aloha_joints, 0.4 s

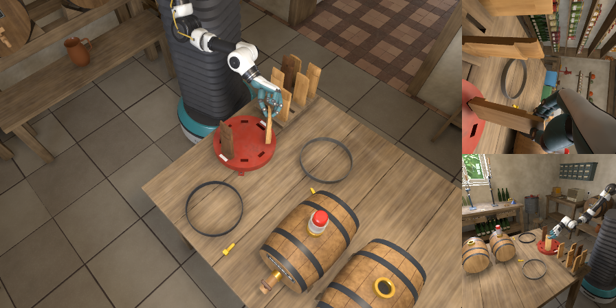R joints 16 23 81 4 -39 -45, 585 -474 961, 39 -69 -61, 87 50 0, 8, tips 15 35 124, 24 58 126, 7 57 125, -10 43 56, -22 42 51. Torso joints 454. Base. Camera 874 -1169 1909, -30 43 -85, 87 50 -5
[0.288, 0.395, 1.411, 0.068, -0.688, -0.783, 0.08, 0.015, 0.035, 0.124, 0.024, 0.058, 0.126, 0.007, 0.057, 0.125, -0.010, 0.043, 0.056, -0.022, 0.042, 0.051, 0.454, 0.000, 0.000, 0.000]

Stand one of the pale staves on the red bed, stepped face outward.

[0.286, 0.389, 1.389, 0.062, -0.665, -0.782, 0.00, 0.017, 0.051, 0.118, 0.023, 0.050, 0.123, 0.006, 0.050, 0.122, -0.010, 0.043, 0.055, -0.022, 0.042, 0.051, 0.454, 0.000, 0.000, 0.000]
